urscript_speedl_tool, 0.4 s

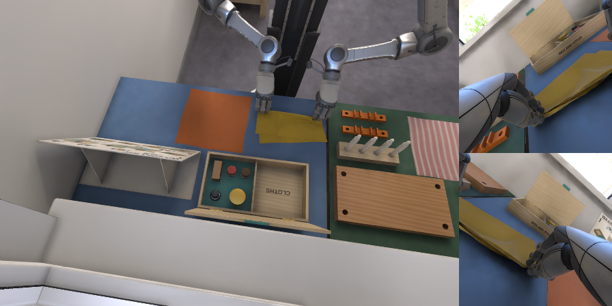R 146 895 605, -4 96 -27, -14 -27 -95, 0, tips 17 42 136, 27 54 136, 6 55 136, -11 51 131. L 356 895 573, -4 96 -27, 15 27 95, 0, tips 17 -40 136, 25 -55 136, 7 -55 137, -11 -51 132. Base. Camera 926, 0 91 42, 100 -1 0

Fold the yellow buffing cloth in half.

speedl(in_tool([0.000, -0.039, 0.005, -0.07, 0.00, 0.01]), a=5) # right
rq_move(255) # right
set_thumb([0.000, 0.000, -0.002]) # right
set_index([0.000, 0.000, 0.000]) # right
set_middle([0.000, 0.000, 0.000]) # right
set_ring([0.000, 0.000, 0.000]) # right
speedl(in_tool([0.000, 0.040, 0.004, 0.06, 0.00, 0.00]), a=5) # left
rq_move(255) # left
set_thumb([0.000, 0.000, 0.000]) # left
set_index([0.001, 0.003, -0.002]) # left
set_middle([0.000, 0.000, 0.000]) # left
set_ring([0.000, 0.000, 0.000]) # left
set_base([0.000, 0.000, 0.000])
